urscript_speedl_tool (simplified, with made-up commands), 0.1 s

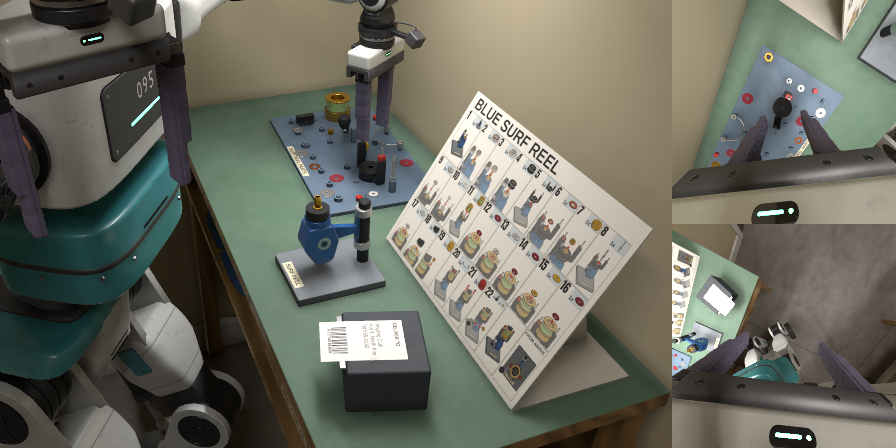R -199 352 560, 0 100 0, -78 0 -63, 128. L 78 635 1260, 0 100 0, -55 -1 -84, 62. Base. Camera 757, 1 56 83, 100 -1 0

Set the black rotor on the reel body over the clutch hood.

right: speedl(in_tool([0.000, 0.000, 0.000, 0.00, 0.00, 0.00]), a=5)
right: rq_move(0)
left: speedl(in_tool([-0.002, -0.010, 0.015, 0.00, 0.00, 0.00]), a=5)
left: rq_move(132)
set_base([0.000, 0.000, 0.00])
